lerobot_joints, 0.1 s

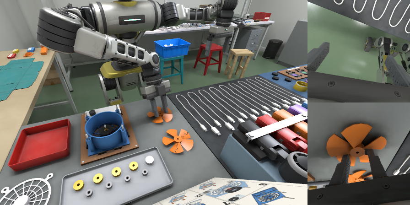R joints 96 13 -118 116 -123 70 109, 394 -12 823, 42 3 -91, -8 100 0, 35. L joints 124 100 -107 132 -83 106 -146, 266 381 972, 0 0 -100, 0 -100 0, 110. Torso joints 368. Base. Camera 789 -259 1223, -70 38 -60, 47 88 0
{"right_j1.pos": 96.0, "right_j2.pos": 13.4, "right_j3.pos": -118.1, "right_j4.pos": 116.0, "right_j5.pos": -123.3, "right_j6.pos": 69.6, "right_j7.pos": 108.9, "right_grip.pos": 32, "left_j1.pos": 123.9, "left_j2.pos": 100.1, "left_j3.pos": -106.6, "left_j4.pos": 132.1, "left_j5.pos": -82.8, "left_j6.pos": 106.1, "left_j7.pos": -146.1, "left_grip.pos": 100, "t1.pos": 367.7, "forward.pos": 0.0, "left.pos": 0.0, "turn_left.pos": 0.0}

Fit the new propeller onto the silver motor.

{"right_j1.pos": 96.0, "right_j2.pos": 13.4, "right_j3.pos": -118.1, "right_j4.pos": 116.0, "right_j5.pos": -123.2, "right_j6.pos": 69.6, "right_j7.pos": 108.9, "right_grip.pos": 0, "left_j1.pos": 123.9, "left_j2.pos": 100.1, "left_j3.pos": -106.6, "left_j4.pos": 132.1, "left_j5.pos": -82.8, "left_j6.pos": 106.1, "left_j7.pos": -146.1, "left_grip.pos": 100, "t1.pos": 367.7, "forward.pos": -0.2, "left.pos": 0.0, "turn_left.pos": 0.0}
